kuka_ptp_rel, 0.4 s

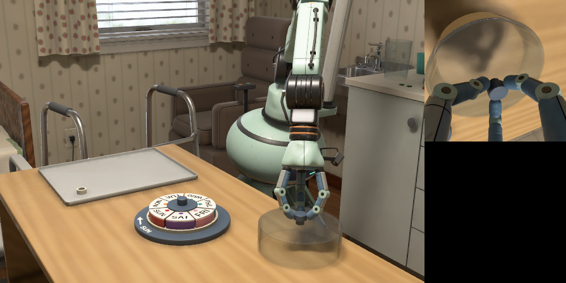R joints 39 37 86 13 29 -9, 485 -410 81, 27 -22 -94, 74 -58 35, 26, tips 0 -17 147, 18 11 146, -21 12 146. Torso joints 192. Base. Camera 1269 -1109 556, -81 50 -30, 52 85 0

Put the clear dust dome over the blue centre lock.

PTP_REL {A1 1.09, A2 -1.76, A3 -3.68, A4 -1.69, A5 8.48, A6 1.58}
GRIP(6.5)
SET_thumb({thumb_x 0.0, thumb_y 8.1, thumb_z -4.0})
SET_index({index_x -9.3, index_y -5.4, index_z -4.9})
SET_middle({middle_x 10.0, middle_y -4.1, middle_z -5.3})
